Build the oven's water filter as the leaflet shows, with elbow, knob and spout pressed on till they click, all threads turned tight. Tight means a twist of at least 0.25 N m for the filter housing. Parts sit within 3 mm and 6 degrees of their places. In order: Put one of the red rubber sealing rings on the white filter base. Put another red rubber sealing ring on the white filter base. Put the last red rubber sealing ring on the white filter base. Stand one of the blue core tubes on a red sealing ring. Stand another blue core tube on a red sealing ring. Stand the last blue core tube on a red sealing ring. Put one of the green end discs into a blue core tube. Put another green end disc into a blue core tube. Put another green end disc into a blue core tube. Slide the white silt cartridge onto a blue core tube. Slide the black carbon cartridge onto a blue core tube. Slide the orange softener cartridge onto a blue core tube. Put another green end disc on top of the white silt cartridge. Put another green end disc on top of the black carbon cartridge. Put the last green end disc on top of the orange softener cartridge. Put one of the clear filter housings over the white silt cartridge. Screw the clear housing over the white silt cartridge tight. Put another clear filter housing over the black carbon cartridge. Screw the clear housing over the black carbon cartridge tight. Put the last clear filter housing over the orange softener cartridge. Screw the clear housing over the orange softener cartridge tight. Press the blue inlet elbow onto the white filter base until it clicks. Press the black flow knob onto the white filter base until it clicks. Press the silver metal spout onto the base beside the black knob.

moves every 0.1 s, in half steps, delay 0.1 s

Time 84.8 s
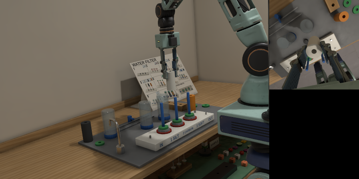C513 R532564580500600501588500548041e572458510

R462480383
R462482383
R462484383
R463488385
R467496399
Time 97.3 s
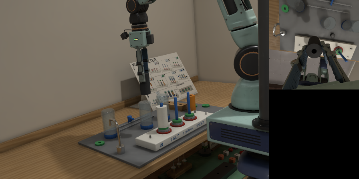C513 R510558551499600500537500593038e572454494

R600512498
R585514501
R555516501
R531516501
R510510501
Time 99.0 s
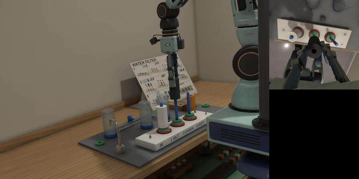C513 R534566551500600500537500593038e581453491

hold
R500520500
R500544500
R499556501
R500558500
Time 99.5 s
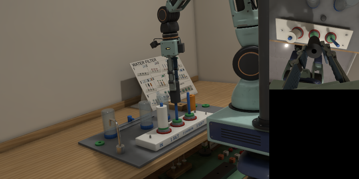C513 R534573551500600500537500593038e576454494

R500560500
R500558500
R500548500
R500536500500500500515
R503520500
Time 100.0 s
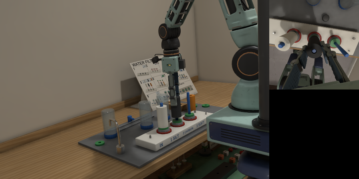C513 R533588551500600500537500593038e567456499

hold
R500500500
hold
hold
hold
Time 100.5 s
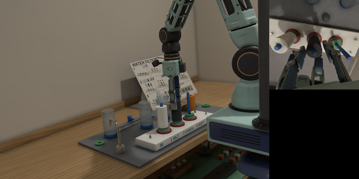C513 R534589551500600500537500593053e566456500

R500476500
R500450500
R503434505
R508434515
R515448540
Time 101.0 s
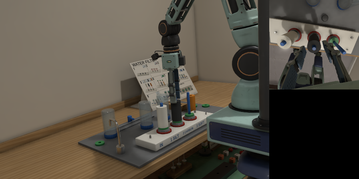C513 R534578552500600500537500593053e575454495

R526466564
R535486590
R542502607500500500503e449518548
R545508615
R547510616
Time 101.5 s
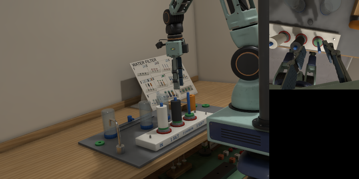C513 R543573574500600499537501593056e566458505

R548512615
R548516615
R545524609
R545534606
R533544586
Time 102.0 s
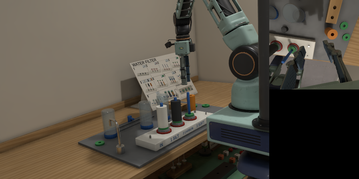C513 R555577604500600499537501593056e560470529

R524550564
R513544536
R504532514
R500516503
hold
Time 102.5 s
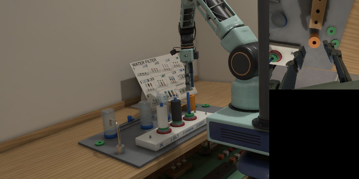C513 R560588617500600500537501593056e559477539

hold
hold
hold
hold
R500520500
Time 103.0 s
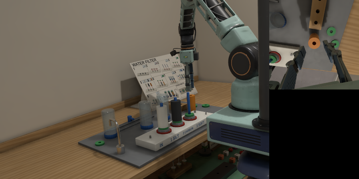C513 R560588616500600500537500593056e559477539

R500542500
R500556500
R499558499e487524521
R500546500e488522516
R500532500
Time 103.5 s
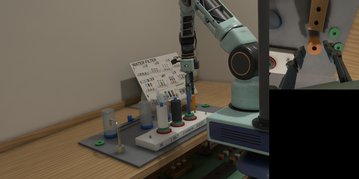C513 R560602616500600500537500593056e557483544

R500514500
hold
hold
R500500500500500500476
hold
hold
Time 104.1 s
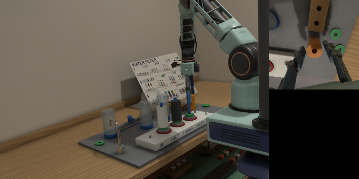C513 R560603616500600500537500593054e557483544

hold
hold
hold
hold
R500500500500500500490
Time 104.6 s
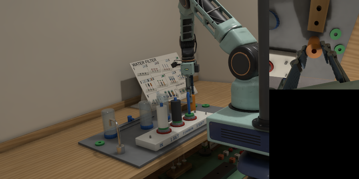C513 R560603616500600500537500593040e557483544

hold
hold
hold
hold
R500478497
R498450493
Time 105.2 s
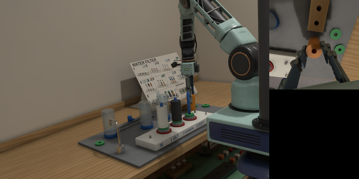C513 R560602616500600500537500593040e557483544

R496418478
R492402461
R487400440
R483408423
R481420410
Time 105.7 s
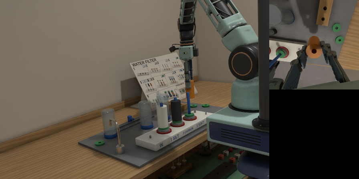C513 R557578604500600501537499593040e561467525

R480424402
R478432398
R478438398
R479446404
R482460417
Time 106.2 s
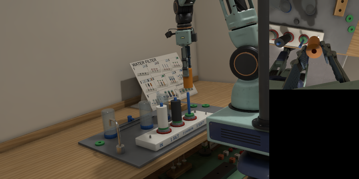C513 R552560577500600501537499593040e576455500

R486486437
R489510455
R493526475
R497528489
R500516497
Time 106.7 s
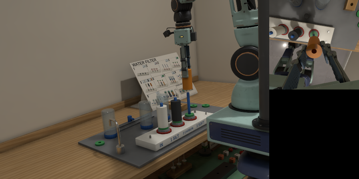C513 R549562566500600500537500593040e581453494

hold
hold
R500500500
R499504501
R499508501
R500510500
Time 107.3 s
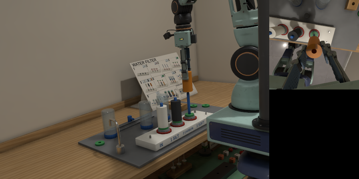C513 R549564566500600500537500593040e580453495

R500510500
R500510500
R500510500
hold
hold
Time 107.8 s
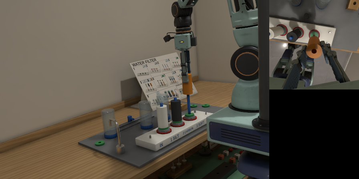C513 R549566566500600500537500593040e579454496

hold
R500520500
R500544500
R500556500
R500560500
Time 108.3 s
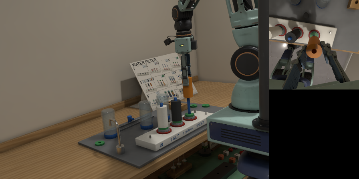C513 R549573566500600500537500593040e575454499

R500560500
R500558500e462512525
R500548500
R500536500500500500513
R501520499
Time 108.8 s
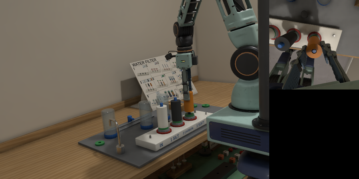C513 R549588566500600500537500593040e566458506

hold
hold
hold
hold
hold
R499476501
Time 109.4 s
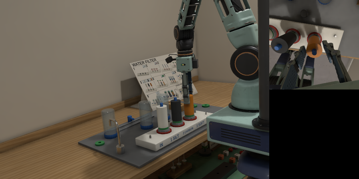C513 R549589566500600500537500593053e566458506

R499452501
R494438498
R484438494500498500500
R457448488500496500500
R429462480500492500500
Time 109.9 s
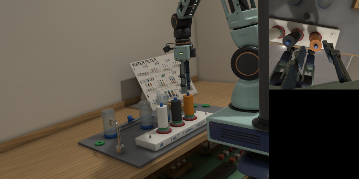C513 R545575565499600500536500593053e573455499

R404480473500488500500
R391494470499486499500
R382502467499482499500
R385504467499480501500
R388504467500480503500
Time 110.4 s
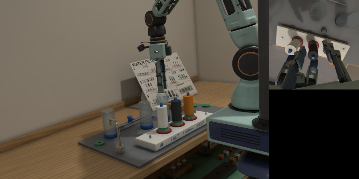C513 R516572557501600500522500598053e563457499

R385504467500478503500
R383504469500478500500e436526500
R383504469500478500500e433530500
R386504468500480503500e436530502
R391504470500480503500
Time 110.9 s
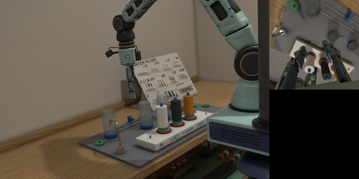C513 R484573548501600500502500600053e546464500

R391508470500482503500
R395514471499484501500
R408526474499488501500
R427544480501490501500
R440568484
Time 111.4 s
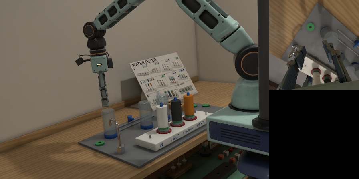C513 R458579541501600500488500599053e529477501

R452586487500496503500
R471588493
R486580498500498503500
R494560500
R500538500
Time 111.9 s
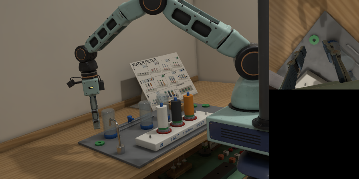C513 R451600539500600500485500599053e519488504

R501518501
hold
R500500500
hold
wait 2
R500518500
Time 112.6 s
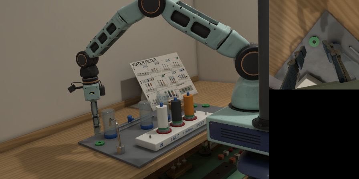C513 R451603539500600500485500599053e518489504

R500538500
R500552500e482526500
R501554501
R501544499
R500530500
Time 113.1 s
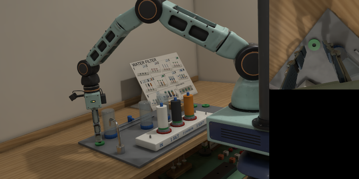C513 R451614539500600500485500599053e514495505

R500514500
hold
hold
R500500500499500499478
hold
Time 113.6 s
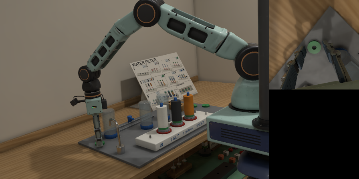C513 R451617539500600500485500599053e514496505

R500500500500500500500
hold
hold
hold
R500500500500500500493
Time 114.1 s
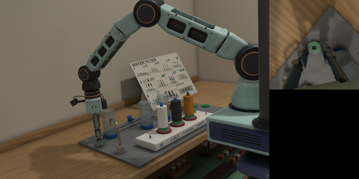C513 R451617539500600499485501599036e514496505

R500500500500500500504
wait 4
R500474500
R500444500
R506410500
R513390501
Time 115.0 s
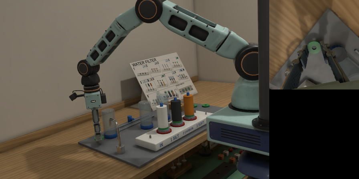C513 R451606539500600500485500599036e518490504

R524380500
R540392498
R554414497
R569440497
R593464497
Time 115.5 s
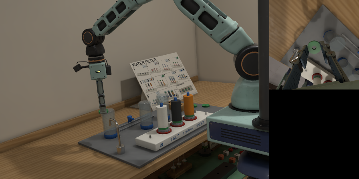C513 R463580538499600500485500599036e533473500

R612476495
R622480496e585446477
R627480495
R629482494
R627486495
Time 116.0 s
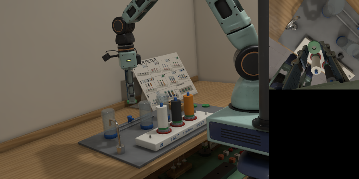C513 R496574537499600500485500599036e558458495

R612496495
R593504495
R562514499
R533518500
R511514499501500499500
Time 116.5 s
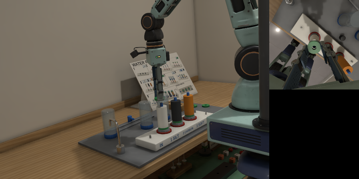C513 R517576536500600499485501599036e573454492

hold
hold
hold
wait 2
R499500501
hold
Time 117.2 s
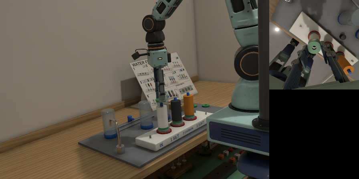C513 R518576536500600500485500599036e573454492

hold
hold
R500502500
R500506500
R500510500
R500510500
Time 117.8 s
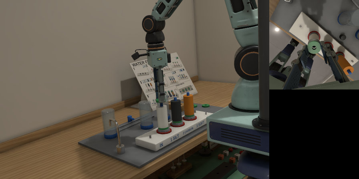C513 R518577536500600500485500599036e572454492

R500510500
R501508499
R500508500
R499510499
R499510499
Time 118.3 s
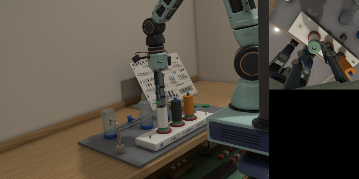C513 R518580536500600500485500599036e570454493

R500508500
R500506500
R500504500
hold
hold
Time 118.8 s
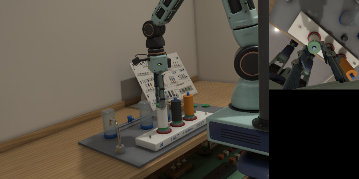C513 R517581536500600500485500599036e569455493

R500500500500500500515
hold
hold
hold
R501496501
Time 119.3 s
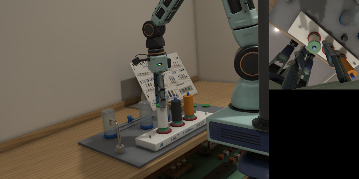C513 R517582536500600500485500599052e569455493

R503480503
R506464511
R518460534
R529468563
R542482591
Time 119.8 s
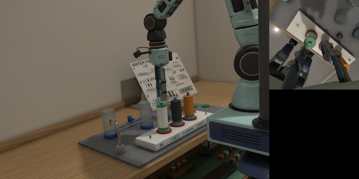C513 R521574543500600500485500599052e573454493

R550494609
R555504613
R556510617
R555516613
R555520613501500499503
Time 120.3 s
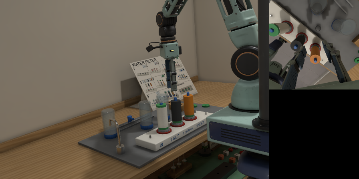C513 R536575573500600499485501599052e565458506

R555522616e463534572
R553524614e469538577
R555526613e479544583
R553528612e489550584
R552534610
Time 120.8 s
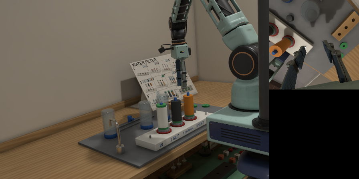C513 R551581604500600499485501599055e559470528

R550540612
R550546606
R548552599
R537558581
R523560558
